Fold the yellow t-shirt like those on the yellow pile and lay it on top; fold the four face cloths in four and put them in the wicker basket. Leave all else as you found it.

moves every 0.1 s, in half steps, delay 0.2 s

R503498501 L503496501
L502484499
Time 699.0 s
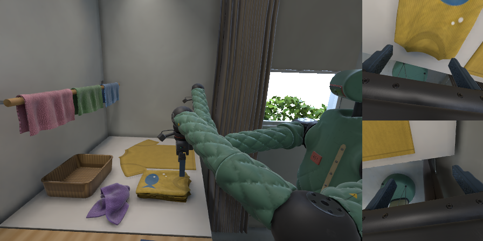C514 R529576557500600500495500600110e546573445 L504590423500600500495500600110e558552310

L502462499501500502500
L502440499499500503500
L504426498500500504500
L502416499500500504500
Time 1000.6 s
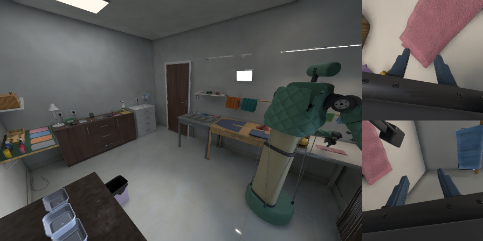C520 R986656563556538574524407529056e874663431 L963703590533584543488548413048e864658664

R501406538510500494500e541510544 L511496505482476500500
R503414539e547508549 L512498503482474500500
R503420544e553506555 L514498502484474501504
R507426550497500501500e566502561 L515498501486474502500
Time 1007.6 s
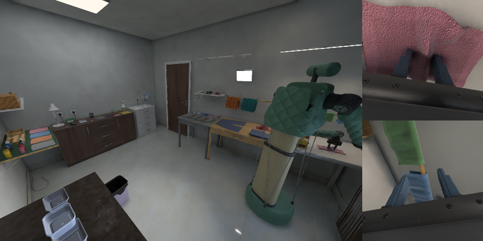C520 R999596632552550569532413538056e932648507 L985722589500600500577500436040e865667632

hold
hold
L496498500500500500495
hold
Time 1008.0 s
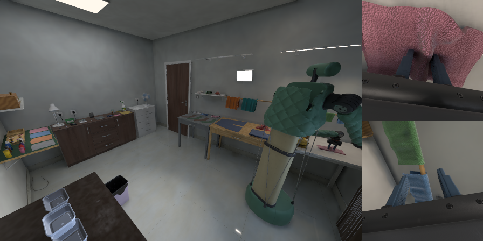C520 R999596632552550569532413538056e932648507 L985722590500600500577500436035e865667632

L497500501
hold
L497498501500500500495
hold
hold
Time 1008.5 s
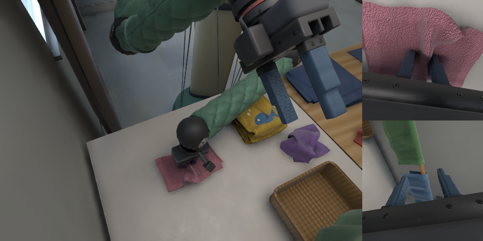C556 R536550284539550423521413454056e455602404 L506676321500600500409500459025e597621410

hold
L502500502500500500494
hold
hold
hold
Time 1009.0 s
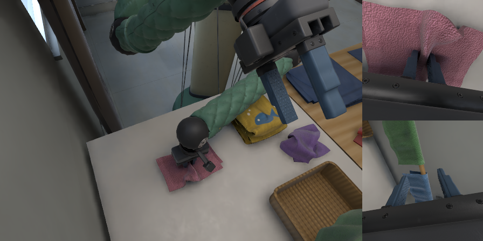C556 R536550284539550423521413454056e455602404 L506676321500600500409500459020e597621410

L502498502500500500495
hold
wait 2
L502500504500500500492
L502500504500500500492
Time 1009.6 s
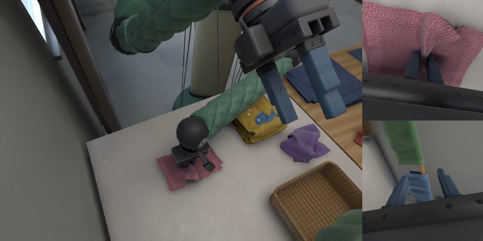C556 R536550284539550423521413454056e455602404 L506676321500600500409500459015e597621410

hold
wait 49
L502490502
L502480502
L502472502
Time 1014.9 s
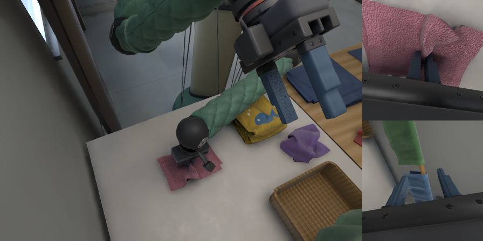C556 R536550284539550423521413454056e455602404 L506675321501600500409501458009e597621410

L502468502
L502462502
L502458502
L502458502
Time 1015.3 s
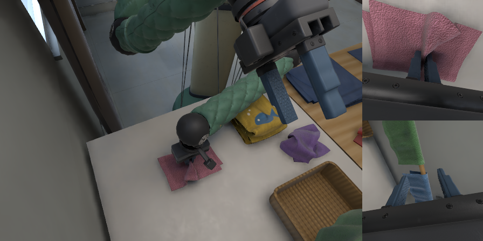C556 R536550284539550423521413454056e455602404 L506671321500600500409501459009e597621410

L502456502
L502454500
L500452500
L502454500
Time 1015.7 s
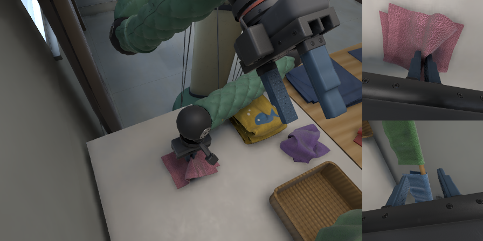C556 R536550284539550423521413454056e455602404 L506661321500600500409500459009e597620409

L502454502e498486480
L506454500
L506456498
L508458498
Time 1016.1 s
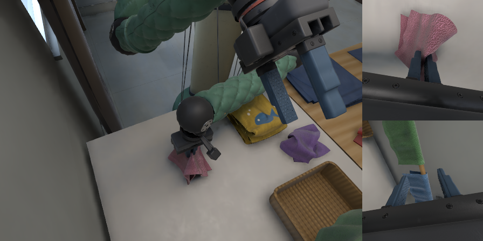C556 R536550284539550423521413454056e455602404 L506654321500600500409500459009e598619407

L508460498
L508464498
L506464496
L506470498
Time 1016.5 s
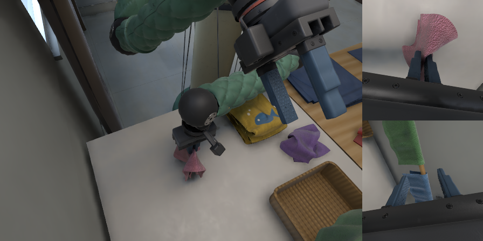C556 R536550284539550423521413454056e455602404 L508645320500600500409500459009e598617404

L506474498
L506484500
hold
hold
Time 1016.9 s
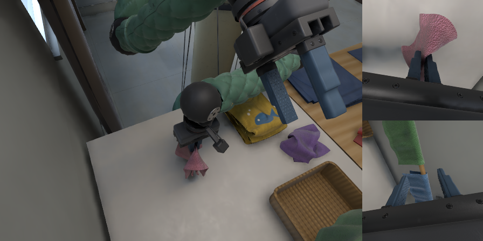C556 R536550284539550423521413454056e455602404 L508640319500600500409500459009e598617403

hold
hold
hold
hold
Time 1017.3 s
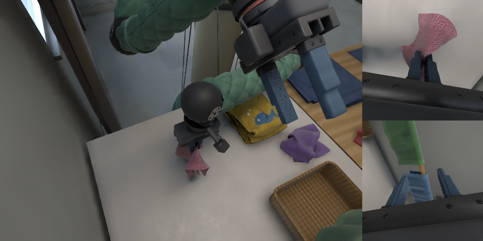C556 R536550284539550423521413454056e455602404 L509640319500600500409501459009e598617403

hold
L502496502
hold
hold
